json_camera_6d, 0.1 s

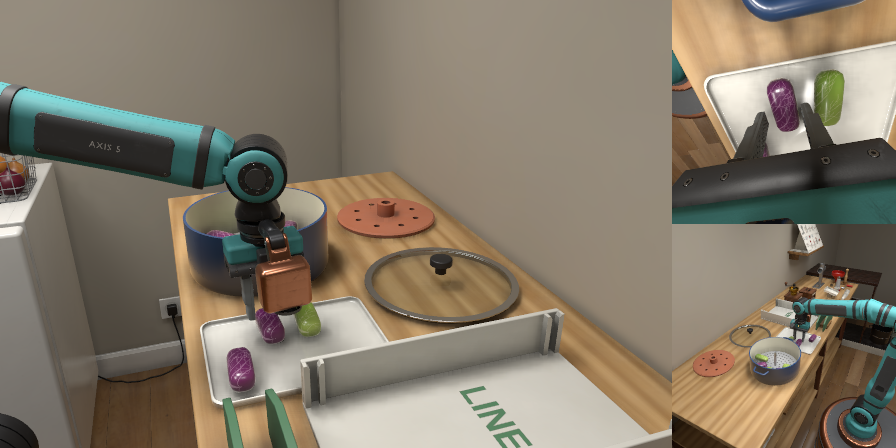R -105 129 897, 2 92 39, 94 -16 31, 43. Camera 1381, -2 -92 -39
{"arm": {"position": [-0.105, 0.129, 0.897], "rotation": [-0.349, -0.361, 0.865, 0.937, -0.156, 0.313], "gripper": 0.043}}

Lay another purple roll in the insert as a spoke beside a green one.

{"arm": {"position": [-0.105, 0.146, 0.906], "rotation": [-0.349, -0.361, 0.865, 0.937, -0.156, 0.313], "gripper": 0.040}}
